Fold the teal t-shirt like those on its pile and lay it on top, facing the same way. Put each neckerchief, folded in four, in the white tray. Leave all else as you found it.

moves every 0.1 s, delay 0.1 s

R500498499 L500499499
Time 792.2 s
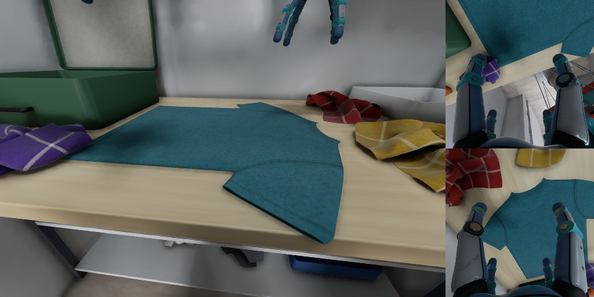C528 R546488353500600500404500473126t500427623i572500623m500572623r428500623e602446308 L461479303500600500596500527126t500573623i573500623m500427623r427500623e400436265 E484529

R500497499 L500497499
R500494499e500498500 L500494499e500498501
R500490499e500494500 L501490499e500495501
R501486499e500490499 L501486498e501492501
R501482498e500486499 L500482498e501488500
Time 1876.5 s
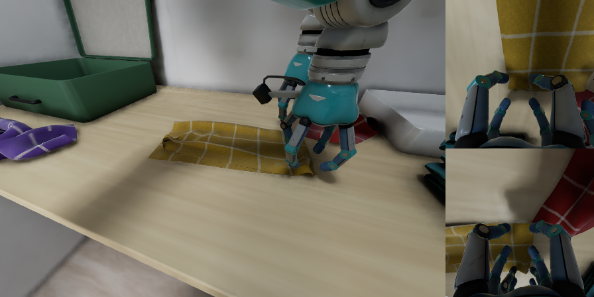C536 R543539336500600500554500416046t500471623i529500623m500530623r470500624e595462292 L539543304506600500446503584050t500532623i532500623m500468623r468500623e466472294 E502536

L497494501
L497493501
L498493500
L498495500
L498496500
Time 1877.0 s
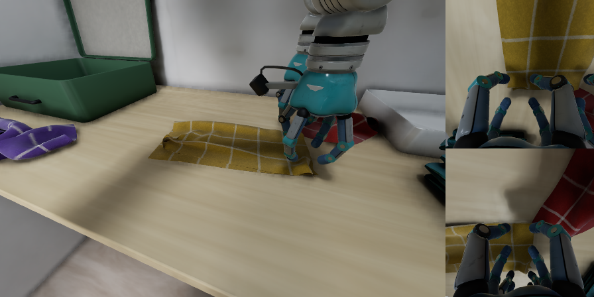C536 R543539336500600500554500416046t500471623i529500623m500530623r470500624e595462292 L537540305506600500446503584048t500531623i531500623m500469623r469500623e464470295 E502536

hold
hold
L500498499
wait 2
R499501500 L501501500
R498504500 L502503501
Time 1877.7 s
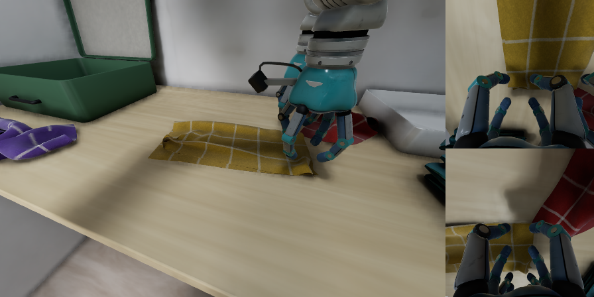C536 R543539336500600500554500416046t500471623i529500623m500530623r470500624e595462292 L537539305506600500446503584048t500531623i531500623m500469623r469500623e464470295 E502536

R498507500 L503506502
R498508500 L504508502
R499510499 L503510501
R499510499 L501511500
R499510499 L500511500
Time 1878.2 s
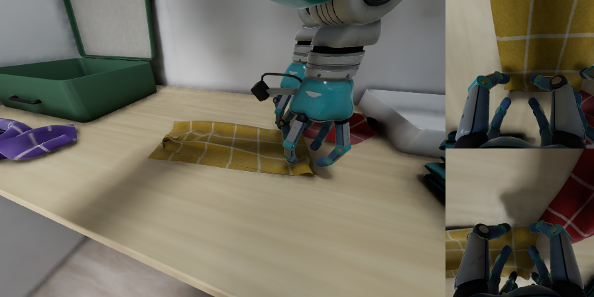C536 R542543337500600500554500416046t500471623i529500623m500530623r470500624e594465292 L538543307506600500446503584048t500531623i531500623m500469623r469500623e466473294 E502536

R500509499 L501510499
R500507499 L501507499
R500504499 L500504499
R500502499 L499502499
Re499498500
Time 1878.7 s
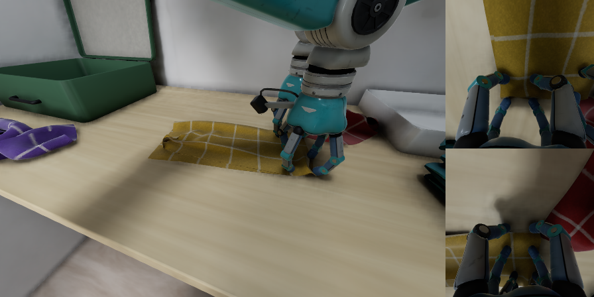C536 R542548336500600500554500416046t500471623i529500623m500530623r470500623e593468293 L539548307506600500446503584048t500531623i530500622m500469623r469500623e467476293 E502536

Li501500501
hold
Li502500502
Rt500504500i496500500m500496500r505500500 Lt500495500i497500501m500505500r505500500
hold
Rt500504500r505500500 Lt500495500i496500501m500505500r505500500
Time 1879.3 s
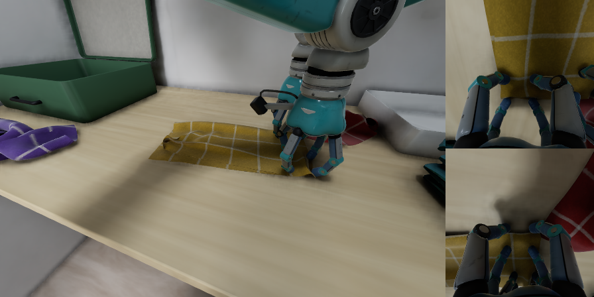C536 R542549337500600500554500416044t500472623i529500623m500529623r471500623e593468293 L539548307505600500446503584046t500530623i529500622m500470623r470500623e467476293 E502536

Rt500504500i496500500m500496500r505500500 Lt500495500i496500501m500505500r505500500
Rt500504500i496500500m500496500r505500500 Lt500495500m500505500r505500500
Rt500504500i496500500r505500500 Lt500495500i496500501m500505500r505500500
Rt500504500i496500500m500496500r505500500 Lt500495500i496500501m500505500r505500500
Rt500504500i496500500r505500500 Lt500495500i496500501m500505500r505500500
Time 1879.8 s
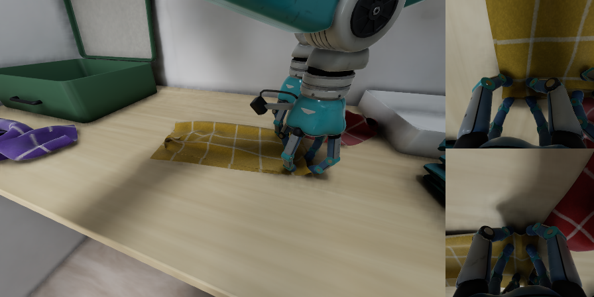C536 R542549336500600500554500416032t500478623i523500623m500524623r477500623e593468293 L539548307505600500446503584031t500522623i524500623m500478623r477500623e467476293 E502536

Rt500504501i496500501m500496501r505500500 Lt500495500i496500501m500505500r505500500
Rt500504500i496500500m500496500r505500499 Lt500495500i496500501m500505500r506500500
Rt500505500i495500500m500495500r506500500 Lt500495500i496500501m500506500r506500500
Rt500506500i494500500m500495500r506500500 Lt500495500i496500501m500506500r506500500
Rt500506500i494500500m500495500r505500500 Lt500495500i495500501m500506500r506500500
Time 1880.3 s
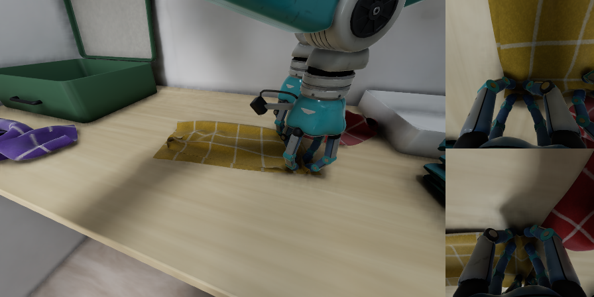C536 R542549336500600500554500416023t500483624i518500623m500520623r483500623e593468293 L539548307506600500446503584017t500515623i517500623m500485624r484500624e467476293 E502536

Rt500506500i494500500m500494500r506500500 Lt500495500i495500500m500506500r506500500
Rt500507499i493500499m500494499r507500499 Lt500494500i495500500m500506500r506500500
Rt500507499i492500499m500493499r507500499 Lt500494500i500500499m500508499r508500499
Rt500503499i492500499m500498499r508500499 Lt500497499m500509499r509500499
Ri491500498r503500498 Lt500498498m500510500r504500497
